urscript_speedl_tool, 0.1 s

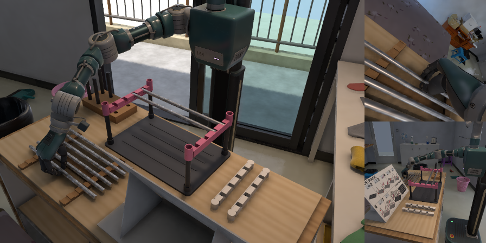R -394 725 744, 7 99 8, -62 11 -78, 9, tips 15 36 125, 24 60 125, 6 59 126, -10 40 64, -21 39 57. Base. Camera 1536, 1 58 82, 100 -2 0

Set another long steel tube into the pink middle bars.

speedl(in_tool([0.000, 0.000, 0.000, 0.00, 0.00, 0.00]), a=5)
rq_move(255)
set_thumb([0.000, 0.000, 0.000])
set_index([0.000, 0.000, 0.000])
set_middle([0.000, 0.000, 0.000])
set_ring([0.000, 0.000, 0.000])
set_little([0.000, 0.000, 0.000])
set_base([0.000, 0.000, 0.00])
